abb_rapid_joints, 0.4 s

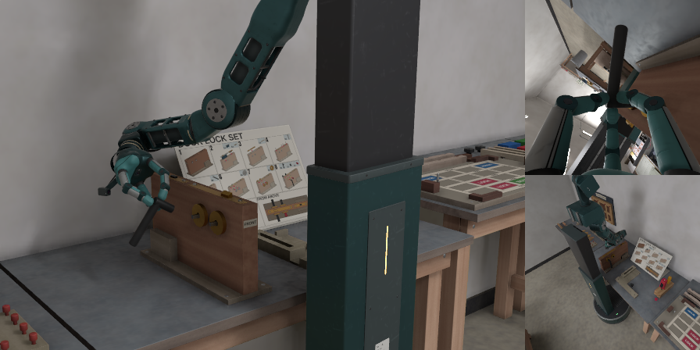R joints -21 24 54 69 -107 134, 274 240 199, -86 8 -50, 0 -99 -16, 15, tips 0 -15 150, 14 8 152, -14 8 150. Torso joints 794. Base. Camera -925 1018 592, 72 -66 -23, -68 -74 0
MoveAbsJ [-21.1,24.1,54.3,68.6,-107.5,134.0], vmax, fine, tool0;
g_MoveTo 14.7;
Set_thumb [0.0,-14.6,149.5];
Set_index [13.7,7.9,151.9];
Set_middle [-14.4,8.3,149.7];
Set_torso [793.6];
Set_base [0.0,0.0,0.0];

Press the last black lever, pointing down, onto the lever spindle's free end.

MoveAbsJ [-30.1,25.0,37.9,58.8,-102.2,141.6], vmax, fine, tool0;
g_MoveTo 17.1;
Set_thumb [1.0,7.3,136.5];
Set_index [-21.4,-10.1,121.0];
Set_middle [18.7,-5.2,125.8];
